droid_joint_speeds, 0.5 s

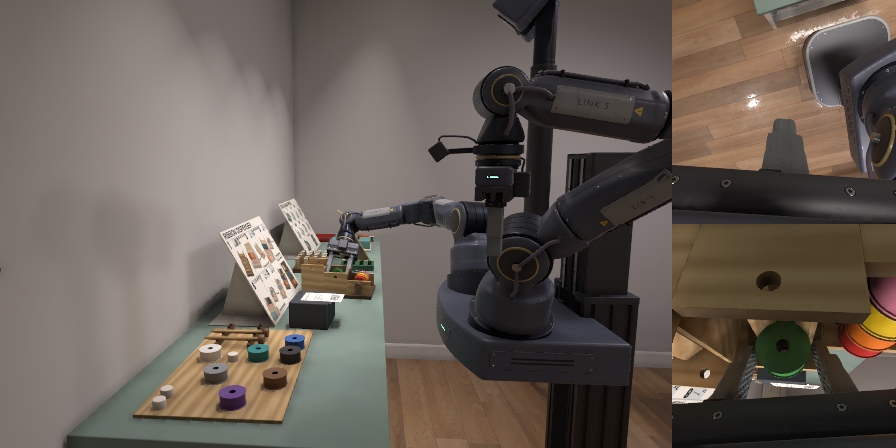R joints 76 70 73 61 142 -85 -112, 464 -466 79, 16 69 -70, -99 9 -14, 56. L joints -22 -44 -21 122 -35 100 -19, 152 362 323, 0 0 -100, -34 -94 0, 0. Torso joints 541. Base. Camera 325 1040 444, 9 -99 -13, -100 -9 0

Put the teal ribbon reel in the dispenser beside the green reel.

[0.00, -0.30, 0.12, 0.24, 0.05, -0.05, 0.20, 0.49, 0.00, 0.00, 0.00, 0.00, 0.00, 0.00, 0.00, 1.00, 0.000, 0.000, 0.000, 0.000]
